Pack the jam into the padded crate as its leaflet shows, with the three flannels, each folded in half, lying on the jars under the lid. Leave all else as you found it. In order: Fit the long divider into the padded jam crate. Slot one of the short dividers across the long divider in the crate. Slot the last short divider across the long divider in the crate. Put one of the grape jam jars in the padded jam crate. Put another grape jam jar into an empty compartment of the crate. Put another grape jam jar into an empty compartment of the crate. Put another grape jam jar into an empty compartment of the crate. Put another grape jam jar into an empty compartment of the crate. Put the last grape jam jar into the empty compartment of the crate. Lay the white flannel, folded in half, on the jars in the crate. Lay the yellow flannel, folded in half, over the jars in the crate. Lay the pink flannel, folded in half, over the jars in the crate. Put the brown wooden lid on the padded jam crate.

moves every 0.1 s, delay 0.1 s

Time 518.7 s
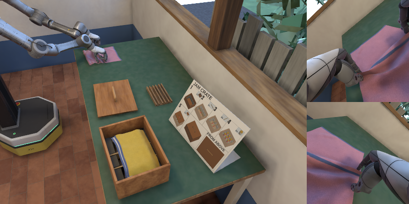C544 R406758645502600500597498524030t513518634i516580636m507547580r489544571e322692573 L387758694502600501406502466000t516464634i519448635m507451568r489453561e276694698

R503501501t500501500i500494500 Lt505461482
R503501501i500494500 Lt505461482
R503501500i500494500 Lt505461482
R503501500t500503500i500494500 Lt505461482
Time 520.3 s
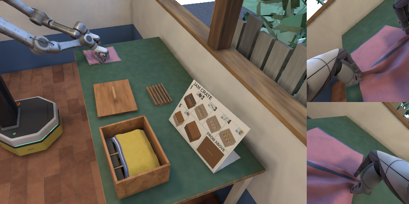C544 R411758646502600500597498524023t512510634i519552634m507547580r489544571e324689578 L387758694502600501406502466000t516464634i519448635m507451568r489453561e276694698

R500501500 Lt505461482
Lt505461482
Lt505461482
Rt502518498i501495498m500500499 Lt505461482
Rt501508499i499504501m499500500 Lt505461482
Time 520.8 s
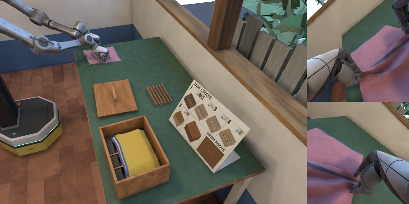C544 R412758646502600500597498524023t512510634i519552634m507547580r489544571e325689578 L387758694502600501406502466000t516464634i519448635m507451568r489453561e276694698

Rt501507500i500502501 Lt505461482
Ri500502501m500500501 Lt505461482
Lt505461482
Rt501515498i501492497m500500499 Lt505461482
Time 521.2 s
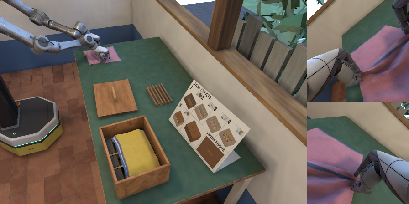C544 R412758646502600500597498524017t513517634i519553635m506547580r489544571e325689579 L387758694502600501406502466000t516464634i519448635m507451568r489453561e276694698

Rt501507500i499502501m500500501 Lt505461482
Rt501506500i500501500m500500501 Lt505461482
Rt501515498i501494498m500500499r500500499 Lt505461482
Rt503529492i504478489m500500496r500500497 Lt505461482
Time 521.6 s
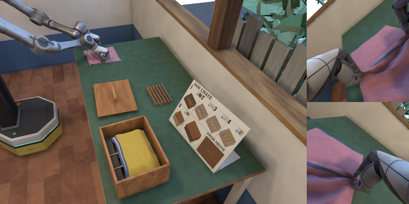C544 R412758646502600500597498524011t514522634i519552634m507547581r489544571e325689578 L387758694502600501406502466000t516464634i519448635m507451568r489453561e276694698

Rt505540486i507469481 Lt505461482
Rt504538486i506471481m500500497r500500497 Lt505461482
Rt504537486i506472481m500500497r500500497 Lt505461482
Rt504537486m500500497r500500497 Lt505461482
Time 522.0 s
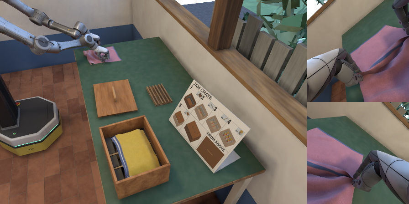C544 R412758646502600500597498524001t515529634i520545632m507547577r489544568e325689578 L387758694502600501406502466000t516464634i519448635m507451568r489453561e276694698

Rt504538485m500500497r500500497 Lt505461482
Rt504538485m500500497r500501497 Lt505461482
Rt505538484m500500497r500501497 Lt505461482
Rt505539484m500500497r500501497 Lt505461482
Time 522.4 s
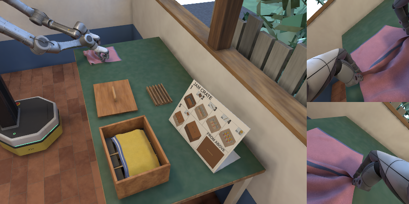C544 R412758646502600500597498524000t515530634i520545632m507547573r489544564e325689578 L387758694502600501406502466000t516464634i519448635m507451568r489453561e276694698

Rt505539484m500500497r500501498 Lt505461482
Rt505538484m500501497r500501498 Lt505461482
Rt505539484r500501499 Lt505461482
Rt505539484m500501499 Lt505461482
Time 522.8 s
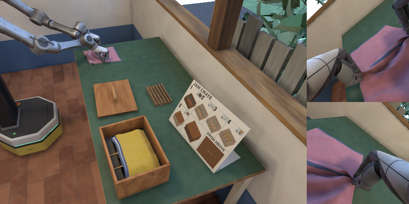C544 R412758646502600500597498524000t515530634i520545632m507547569r489546561e325689578 L387758694502600501406502466000t516464634i519448635m507451568r489453561e276694698

Rt505539484 Lt505461482
Rt505539484 Lt505461482
Rt505539484 Lt505461482
Rt505539484 Lt505462482
Rt505539484 Lt505462482
Rt505539484 Lt505461482i507535478
Rt505539484 Lt505461482
Rt505539484 Lt505461482
Rt505539484 Lt505461482
Rt505539484 Lt505461482
Rt505539484 Lt505461482
Rt505539484 Lt505461482
Rt505539484 Lt505461482
Rt505539484 Lt505461482
Rt505539484 Lt505462482
Rt505539484 Lt505462482
Rt505539484 Lt505461482
Rt505539484 Lt505461482
Rt505539484 Lt505461482
Rt505538484 Lt505461482
Rt505538484 Lt505462482
Rt505539484 Lt505462482
Rt505539484 Lt505461482
Rt505539484 Lt505461482
Rt505539484 Lt505461482
Rt505539484 Lt505462482
Rt505539484 Lt505462482
Rt505539484 Lt505462482
Rt505539484 Lt505461482
Rt505539484 Lt505461482
Rt505539484 Lt505461482
Rt504538484 Lt505462482
Rt505539484 Lt505462482
Rt505539484 Lt505461482
Rt505539484 Lt505461482
R499500500t505539484 L498503501t505461482
R499497500t504539484 L498500501t505462482
R499494499t504538484 L498497501t505461482
R499491499t504538484 L498494501t505461482
R499489500t504537484 L498491500t505461482
